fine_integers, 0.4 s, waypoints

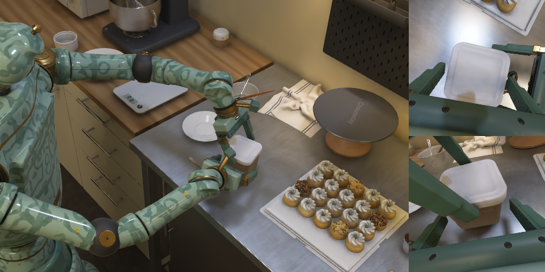R 664 121 44, 41 80 -44, 89 -45 0, 110. L 675 156 87, 36 -19 -91, -45 -89 0, 107. Camera 639 -1011 1195, -5 74 -68, 100 8 2
66399,12096,4428,-19435,-11923,-12083,11000,67545,15583,8676,28986,-6944,6178,10700

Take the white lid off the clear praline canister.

66659,12654,4156,-19384,-11982,-12079,11000,67521,15565,8704,28988,-6951,6196,10700
